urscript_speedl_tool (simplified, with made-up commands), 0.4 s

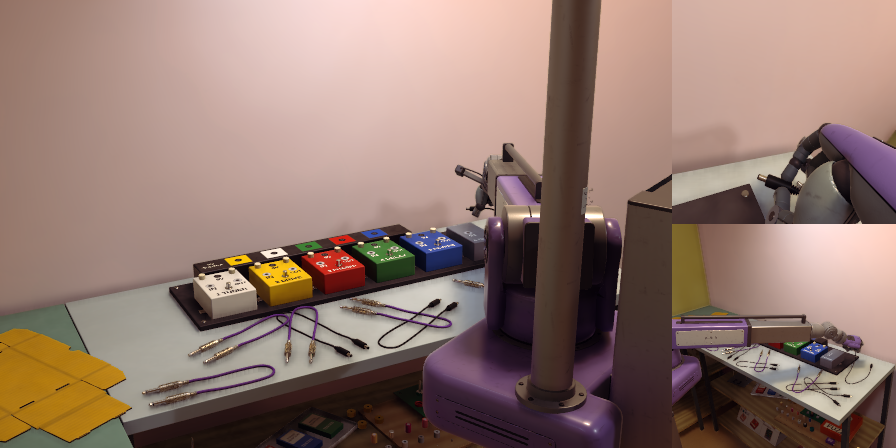R 331 725 2076, -26 91 31, 38 -20 90, 0, tips 18 37 105, 20 57 103, 7 32 70, -8 28 64, -17 31 56. Base. Camera 797, -1 34 94, 100 2 0

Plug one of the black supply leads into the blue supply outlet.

speedl(in_tool([0.062, -0.037, -0.024, -0.07, -0.15, -0.53]), a=5)
rq_move(254)
set_thumb([0.000, 0.000, 0.000])
set_index([0.000, 0.000, 0.000])
set_middle([0.000, 0.000, 0.000])
set_ring([0.000, 0.000, 0.000])
set_little([0.000, 0.000, 0.000])
set_base([0.000, 0.000, 0.000])
